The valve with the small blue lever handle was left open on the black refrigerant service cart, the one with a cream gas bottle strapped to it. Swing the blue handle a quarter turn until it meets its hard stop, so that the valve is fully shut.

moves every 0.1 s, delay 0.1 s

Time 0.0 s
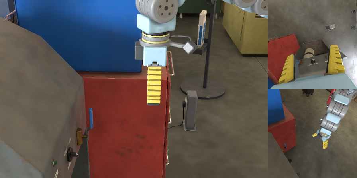C527 R507597440500600500492500400092e559537463

hold
R495502503497500501500
R488505507493499503500
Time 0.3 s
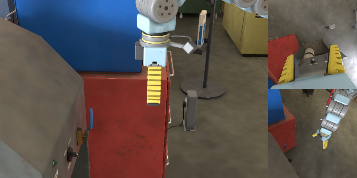C527 R507597440500600499492499400092e559537463

R483513515490498506500
R479521522488498509500
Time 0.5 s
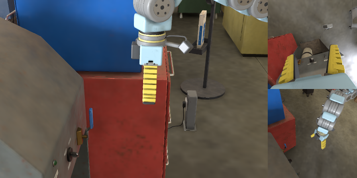C527 R503600443495599491494491401092e558543470

R479525527488498511500
R481525527490499512500
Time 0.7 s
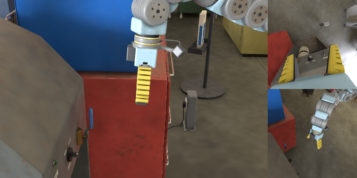C527 R498605449488598482496482402092e559553478

R484524525491500513500
R486519524493500515500e518546520
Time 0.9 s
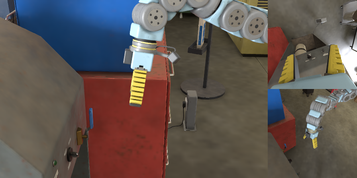C527 R494611455479595476499475403092e561564484

R488516524494501516500e522542515
R490514522495502515500
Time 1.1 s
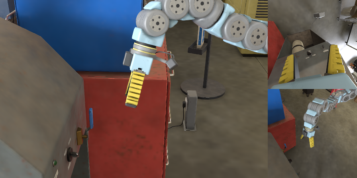C527 R492613459471592474501473404092e564568486

R492512522497503515500
R494513522499503514500
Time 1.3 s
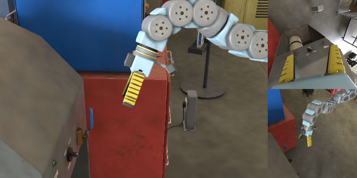C527 R490616464460587471503470405092e568577488

R497513520500503514500
R499514518502503513500
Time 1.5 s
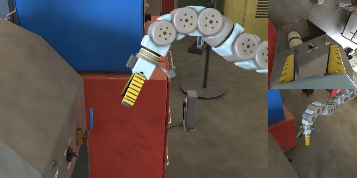C527 R489620470449581472504469405092e576588485

R502516516503504512500
R505517516504504513500e523535469
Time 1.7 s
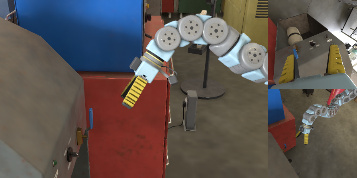C527 R490623474441577475504472404092e580595480

R508519516506504515500
R511518516507504515500
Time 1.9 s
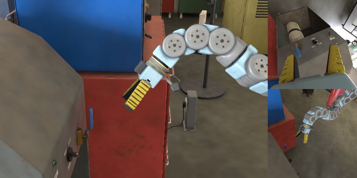C527 R491627477432570479505476403092e585603473

R515516517508504516500
R517513518509505517500
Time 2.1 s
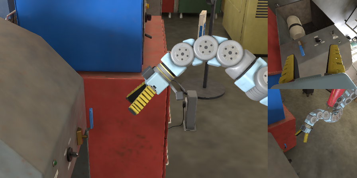C527 R494629481426565483505480402092e588606470

R520512516508506517500
R520509517508507517500
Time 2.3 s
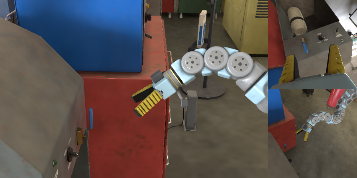C527 R499633485416554491503488401092e600617463

R522508519508507517500
R521508517507506515500
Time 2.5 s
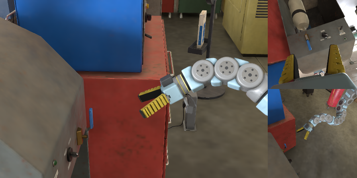C527 R504634490410543498499494400092e607624459

R519508514506506513500
R513506507505504509500
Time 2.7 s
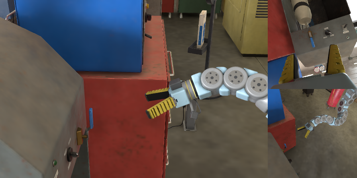C527 R508636493407537503496497400092e611627459

R506503501
hold
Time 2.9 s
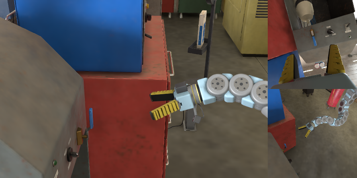C527 R511637494405532506494500400092e616632457

hold
hold
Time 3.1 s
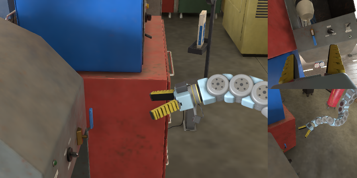C527 R510637494405532506494500400092e616632457

R500500499500500501500
B501500500
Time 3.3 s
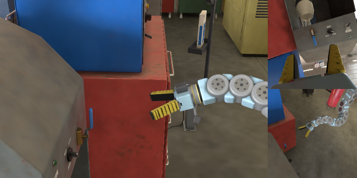C527 R510637494405531506494500400092e616632457

B509500500
B523500500
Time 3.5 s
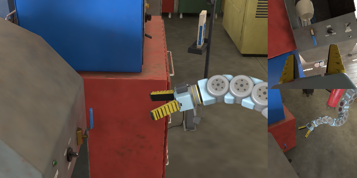C527 R509637494405531506494500400092e615632457

B538501500
B549501500
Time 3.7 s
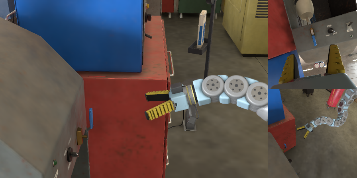C527 R501637494405531506494500400092e607632458

B554500501
B552500501
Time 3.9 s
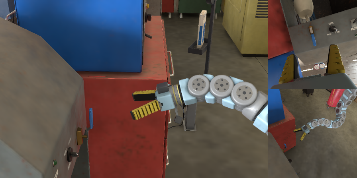C527 R489637495405531506494500400092e595632459

B545501500
B532501500
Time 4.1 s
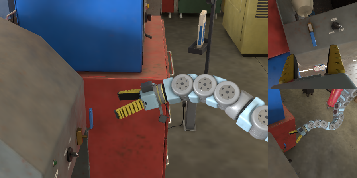C527 R480637495405531506494500400092e590632459

B516500500
hold
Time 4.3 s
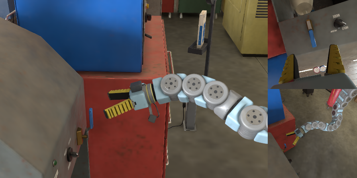C527 R473636496405531506494500400092e580632460

hold
hold
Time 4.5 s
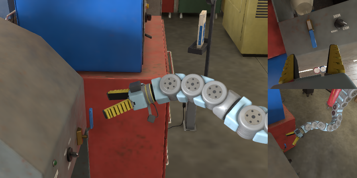C527 R474637496405531506494500400092e580632460

hold
hold
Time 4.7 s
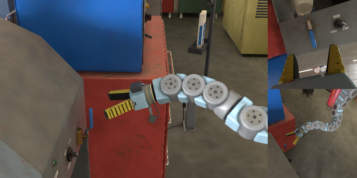C527 R475637496405531506494500400092e581632460

R498501500500500500477
R490507498
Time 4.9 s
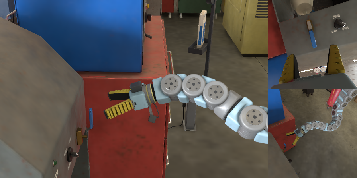C527 R474637496405531506494500400088e581632460

R480513496500500500460
R474515496
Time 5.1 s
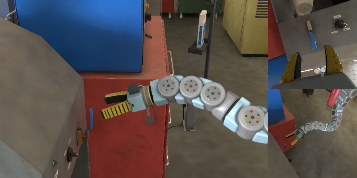C527 R470640495405531506494500400055e578633461

R472514498500500500484
R476512499
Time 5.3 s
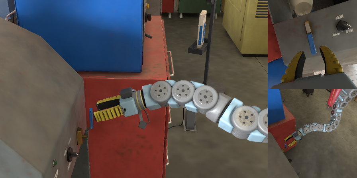C527 R463643495405531506494500400041e574634464

R481509500
R488505500
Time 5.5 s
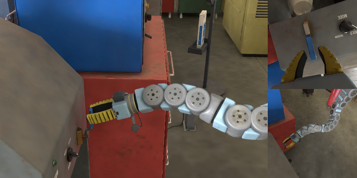C527 R459646494405531506494500400040e572634466

R493502500
R497500501
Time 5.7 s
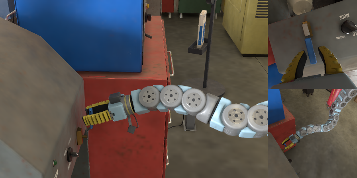C527 R457646494405531506494500400040e571634467

R499500501
hold
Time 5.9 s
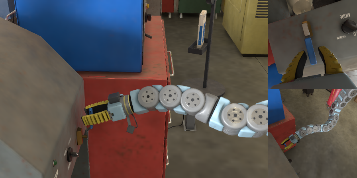C527 R457646495405531506494500400040e570634467

R500501500500500500466
R500500500
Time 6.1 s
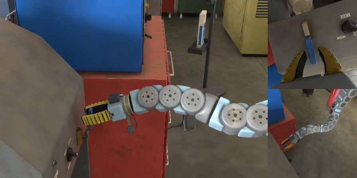C527 R457646494405531506494500400038e570634467

hold
hold
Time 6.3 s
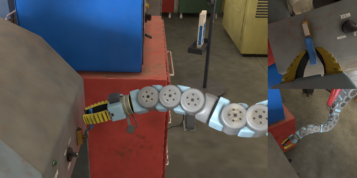C527 R457646495405531506494500400012e570634467

hold
hold
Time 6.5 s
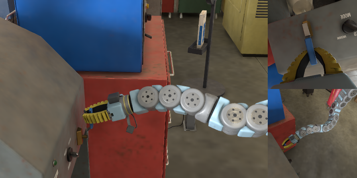C527 R457646495405531506494500400011e570634467

hold
hold
R501500504498500500500
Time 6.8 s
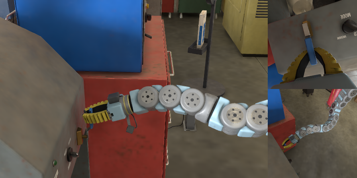C527 R457646495405531506494500400011e570634468

R502500509495500500500
R502501515492500501500
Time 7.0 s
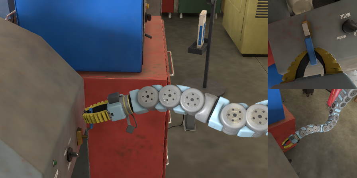C527 R457646495405531505494499400011e570634468

R502502520488500501500
R503504526485501500500
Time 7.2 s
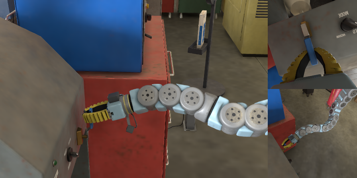C527 R456646495405530502495489401010e570635471

R504506528484501500500
R504508527484500501500
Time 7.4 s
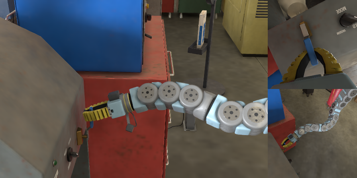C527 R456646498405530499494480402009e569635473

R505510526483500501500
R506512525483500500500
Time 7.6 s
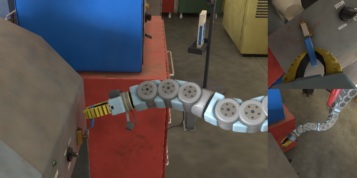C527 R456647501404529495495467406008e569635477

R506513523483500500500
R506514521482500500500
